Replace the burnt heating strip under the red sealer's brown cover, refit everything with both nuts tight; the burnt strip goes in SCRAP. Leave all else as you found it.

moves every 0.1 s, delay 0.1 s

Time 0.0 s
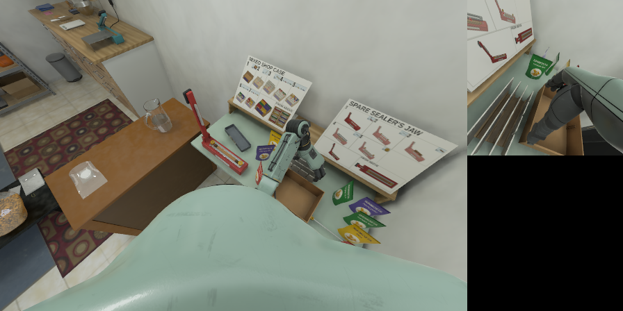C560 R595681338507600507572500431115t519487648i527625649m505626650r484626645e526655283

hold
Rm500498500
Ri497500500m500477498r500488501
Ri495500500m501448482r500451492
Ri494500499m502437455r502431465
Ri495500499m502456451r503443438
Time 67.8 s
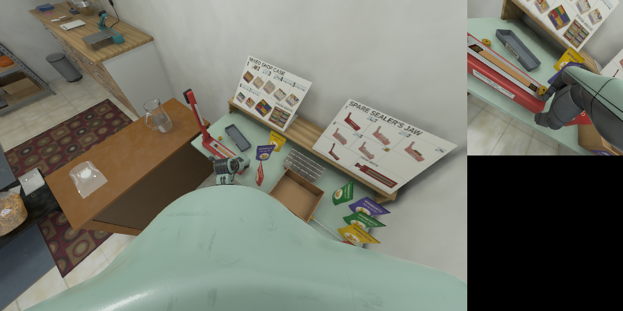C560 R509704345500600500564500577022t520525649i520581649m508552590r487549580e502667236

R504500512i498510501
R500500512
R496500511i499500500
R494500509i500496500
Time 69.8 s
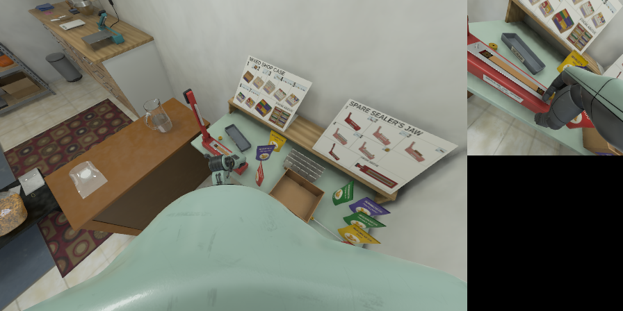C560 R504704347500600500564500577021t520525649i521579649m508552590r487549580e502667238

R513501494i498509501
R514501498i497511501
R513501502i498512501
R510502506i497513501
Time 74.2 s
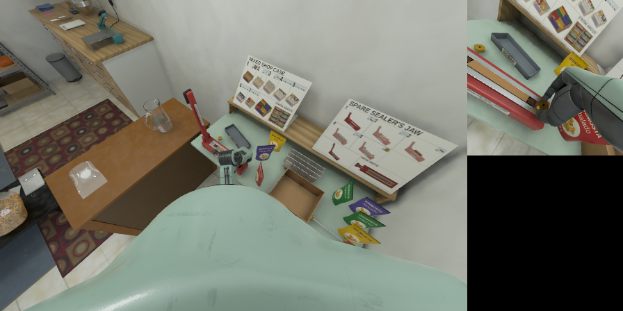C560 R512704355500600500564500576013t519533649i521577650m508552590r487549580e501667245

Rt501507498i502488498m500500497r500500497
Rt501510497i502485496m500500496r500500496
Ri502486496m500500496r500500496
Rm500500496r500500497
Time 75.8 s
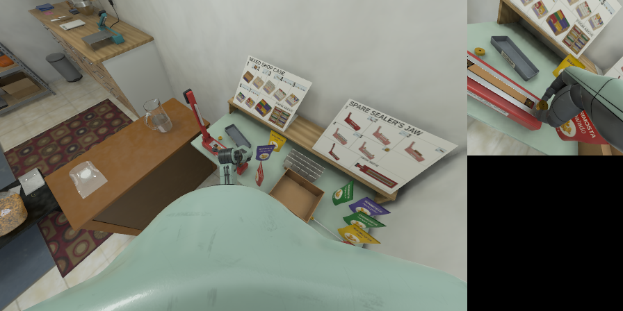C560 R512701355500600500565500576012t519533649i521574650m508554576r487551567e501667246

hold
hold
R500496500
R499493502500499500500
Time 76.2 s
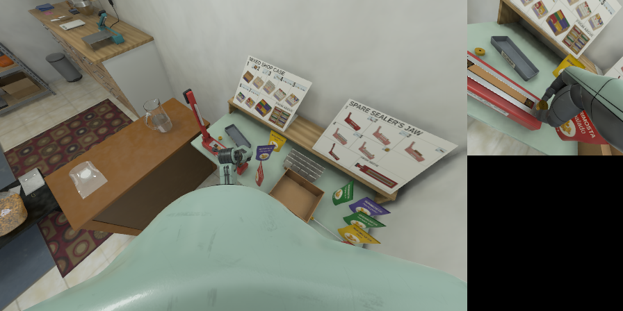C560 R512700355500600500564500576012t520533649i521574650m508554576r487551567e501667246

R498494505500496500500
R496497508500493500500
R494499512500490500500
R493500516500488500500
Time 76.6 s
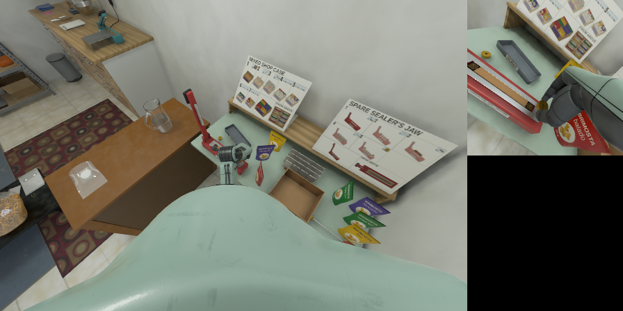C560 R510698359500600500556500583012t520533649i521574650m508554576r487551567e501667249

R491500519500485500500
R490500521500484500500
R490499522501483500500
R490499522501483501500
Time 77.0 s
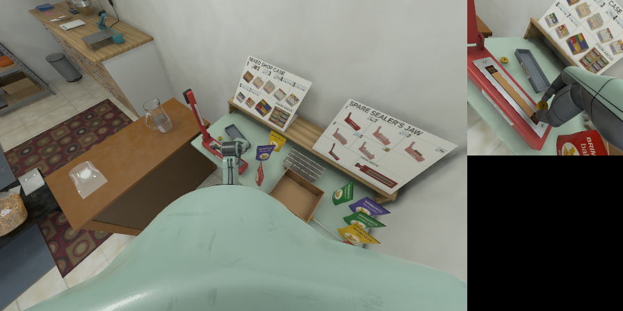C560 R506698368501600500535500594012t520533649i521574650m508554576r487551567e501666255

R490499522501483501500
R490500522500483500500
R490500522500483500500
R489499522501483501500
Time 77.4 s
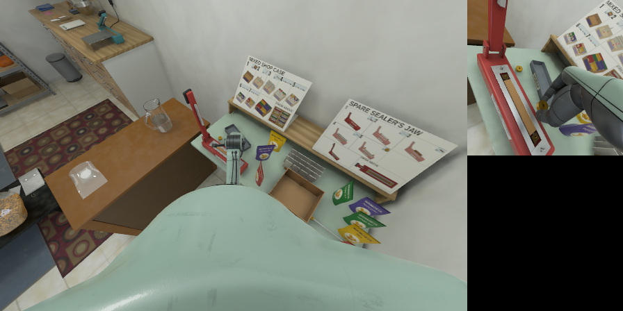C560 R501699378501600499509501600012t520533649i521574650m508554576r487551567e502664265

R489499522501482501500
R490500521500483500500
R491501521500483500500
R491502520501483501500
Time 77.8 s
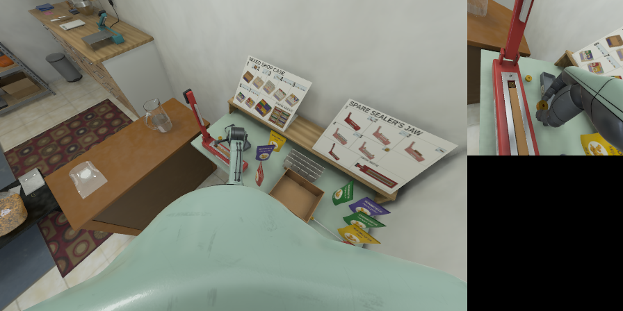C560 R496699387501600499481501598012t520533649i521574650m508554576r487551567e503661275

R491505518501483501500
R493510515501483501500
R495515512500483501500
R496518510500483500500
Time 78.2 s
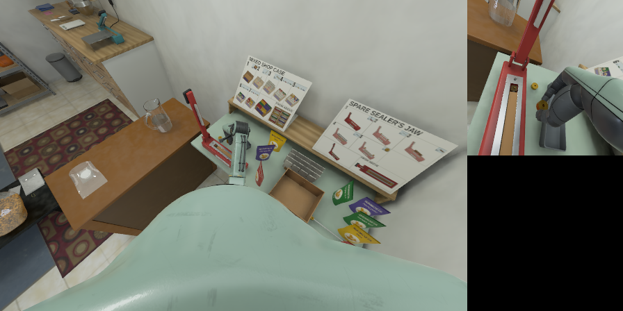C560 R493703394500600500456500590012t520533649i521574650m508554576r487551567e505657285

R496521509501483500500
R496524507501484500500
R497526505500487500500
R498526504500490501500
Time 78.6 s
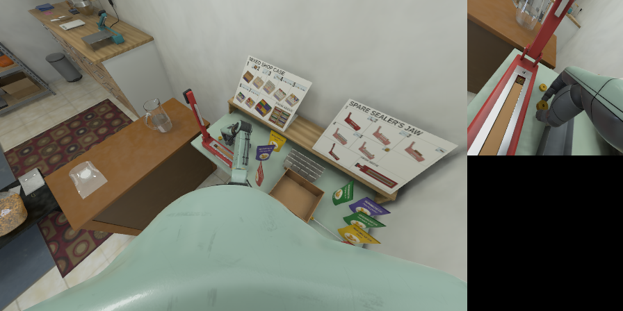C560 R491714398501600500436501576012t520533649i521574650m508554576r487551567e506653292

R499522502
R500516500500499500500
R500508500
hold
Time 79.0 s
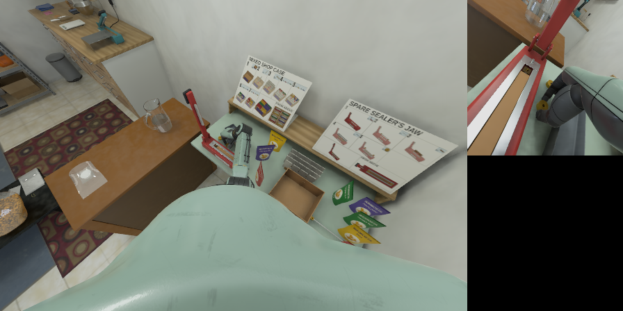C560 R491721398500600499432500573012t520533649i521574650m508554576r487551567e507651295

hold
hold
Rt502509498i501492498
Rt500503499i500497499
Rt500499500i500501500
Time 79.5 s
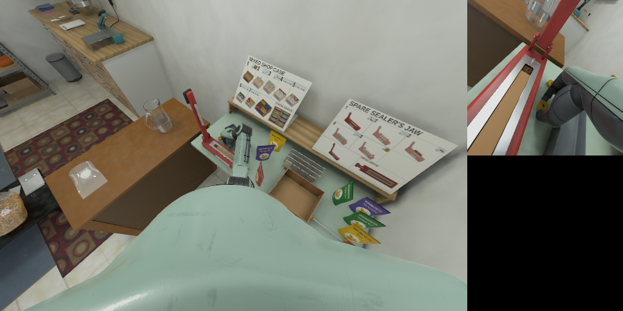C560 R491721398500600500432500573012t520533649i521575650m508554576r487551567e507651295

hold
Rt500499500
Ri500501500
Rt500497500i499503500
Rt500494500i499509499m500500502r500499504
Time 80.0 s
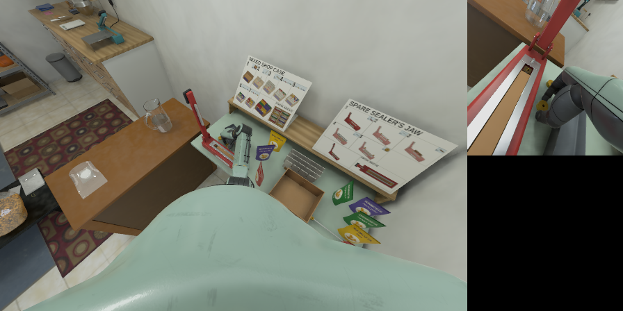C560 R491721398500600500432500573016t519530649i521577651m508554576r487551567e507651295

Rt500492500i499511499m500497505r500497507
Rt500495500i499508500m500499508r500497508
Rt500499500i500503500m500500507r500499507
Rt500501500m500501507r500500505
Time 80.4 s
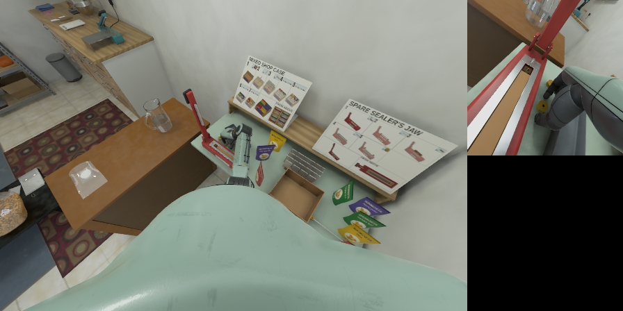C560 R491721398500600500432500573027t519523649i519588650m508552583r487548575e507651295

Rm500500505
Rt500501500r500500502
R500499500
R500493500
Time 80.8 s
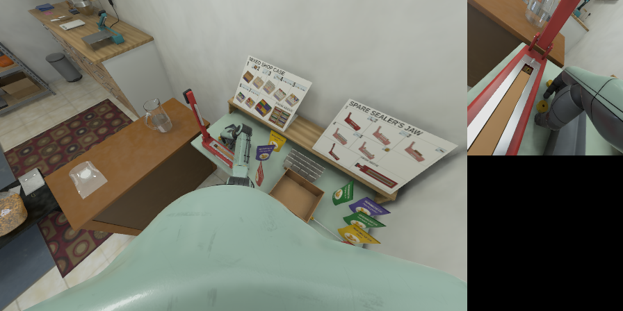C560 R491721398500600500432500573026t519524649i520587650m508552589r487548579e507651295

R500487499
R500484499
R500484500
R500489501
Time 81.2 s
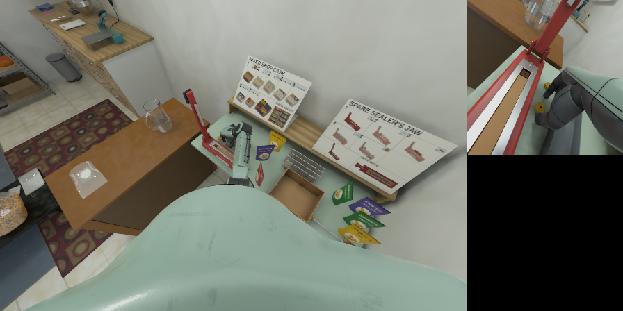C560 R491716398500600500432500573026t519525649i520587650m508552589r487548580e507652294

hold
R500500500
hold
hold
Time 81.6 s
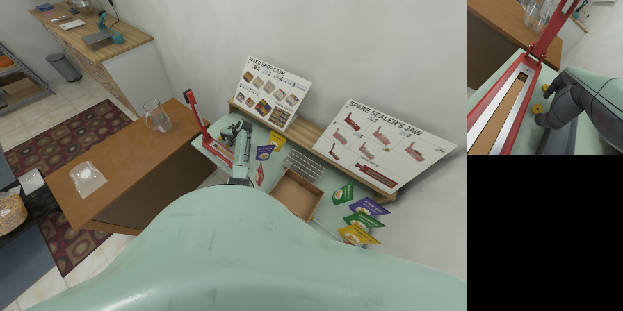C560 R491714398500600500432500573026t519525649i520587650m508552589r487548580e507652294

Rt500496501i499505501
Rt500485502i499518502
Rt500472501i500525501
Rt500469498i500529497m500500501
Rt501479497i501519497
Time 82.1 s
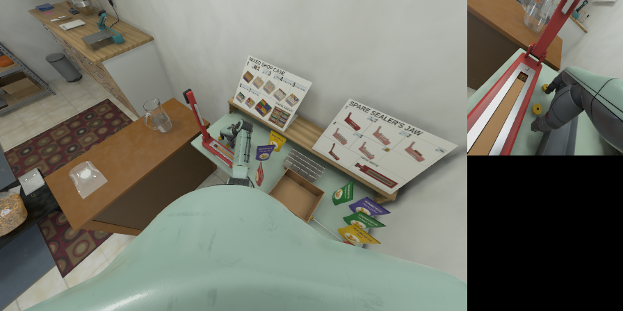C560 R491714398500600500432500573068t519497650i519615651m508552589r487548580e507652294

hold
Rt500497499
hold
hold
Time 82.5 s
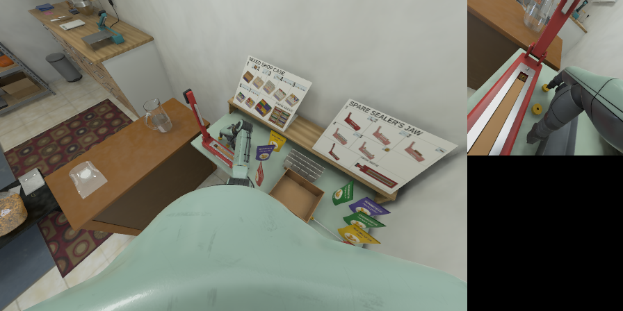C560 R491714398500600500432500573082t520487648i520625649m508552590r487548580e507652294

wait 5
R500498499500502500500t500506501i500494501
R500495499500506500500t500510501i500490501
R499492498500509500500t500512501i500489501
R499490497500512500500t500511500i500490500
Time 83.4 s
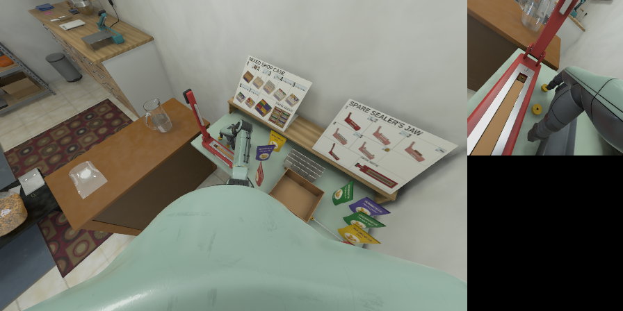C560 R491712398500600500437500578069t520496649i520616650m508552590r487548580e506654291

R500488496500515500500t500510500i500490500
R501487496500517500500t500510499i500490499
R500487495500518500500t500509496i500490493
R499488494500518499500t500510489i500490488
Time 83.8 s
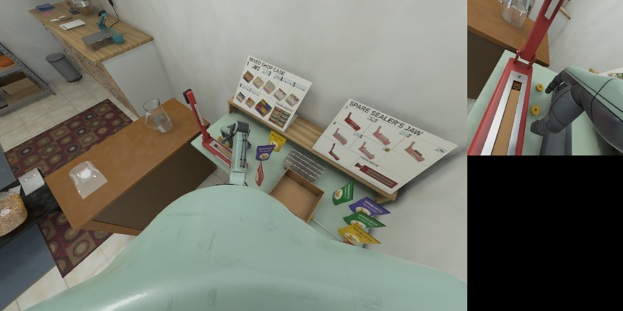C560 R491707396499600500457500590049t520509648i520602649m508552590r487548580e504657285

R500491493500518499500t501510484i500495491
R500494490500518500500t501505489i501497492
R500496488500517500500t501504494i501496494
R499498487500517499500t499500498i501498496
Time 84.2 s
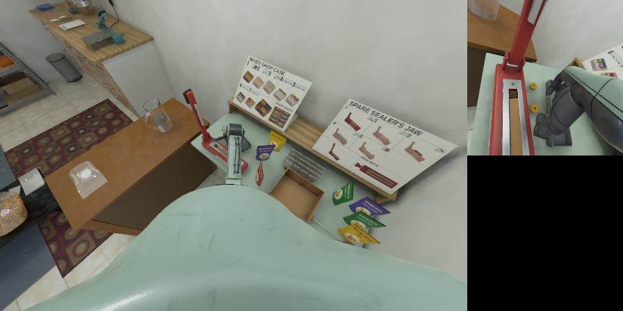C560 R491703392499600500484500599033t521520633i521593636m508552590r487548580e501660277

R499500485500518499500t500500499
R499500485500518500500
R500501485500518500500
R500501485499517500500
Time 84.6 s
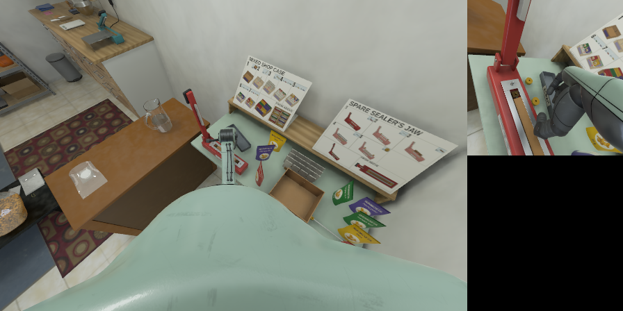C560 R491703386500600501512499599032t521521632i521591633m508552590r487548580e499663270

R499500486499517500500
R499500486500518499500
R499502486500518499500
R499503487499517500500
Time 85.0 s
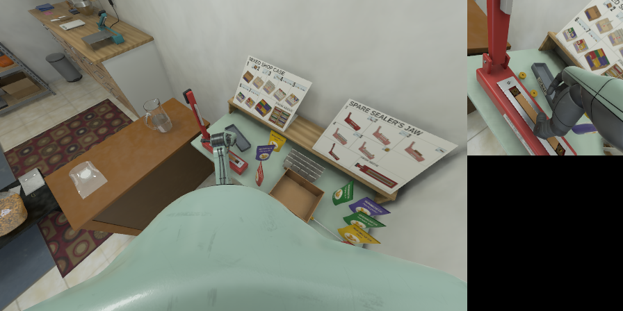C560 R491703379500600501539499592032t521521632i521591633m508552590r487548580e497664266

R500505488499516500500
R500506490499515500500
R500505492499512500500
R499504495500508499500
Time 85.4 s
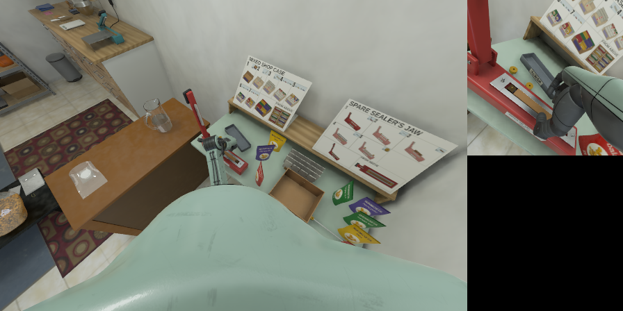C560 R491705374499600500560500580032t521521632i521591633m508552590r487548580e495664265

R500503498500504499500
R500501499
hold
hold
